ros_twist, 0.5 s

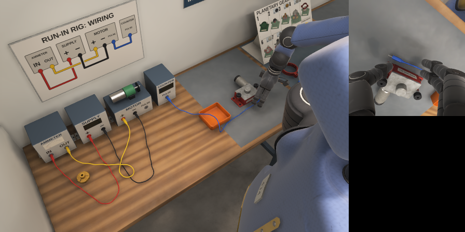R 151 -784 55, 12 0 -99, 21 98 3, 70, tips 0 -47 175, 15 46 177, -15 46 177. Base. Camera 241 258 1142, 21 -58 -79, -95 -30 -3

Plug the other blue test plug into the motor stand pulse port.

twist: {linear: {x: 0.001, y: 0.000, z: -0.045}, angular: {x: 0.13, y: -0.02, z: 0.01}}
gripper: {position: 0.070}
thumb: {thumb_x: 0.000, thumb_y: 0.000, thumb_z: 0.000}
index: {index_x: 0.000, index_y: 0.000, index_z: 0.000}
middle: {middle_x: 0.000, middle_y: 0.000, middle_z: 0.000}
cmd_vel: {linear: {x: 0.000, y: 0.000}, angular: {z: 0.000}}
